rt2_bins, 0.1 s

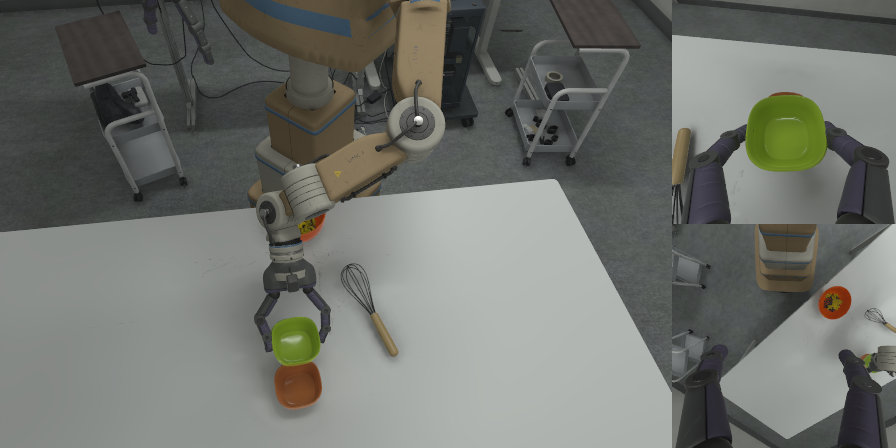R 347 3 429, 0 0 -100, 0 100 0, 126, tips 0 -74 146, 0 74 147. L 551 423 105, 49 50 -71, 77 -64 8, 76, tips 0 49 146, 0 -44 147. Camera 780 688 914, -47 -36 -80, -61 79 0

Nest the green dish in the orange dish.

0 128 128 128 128 128 128 0 128 128 128 128 128 128 137 136 123 138 130 128 131 128 128 128 128 128 128
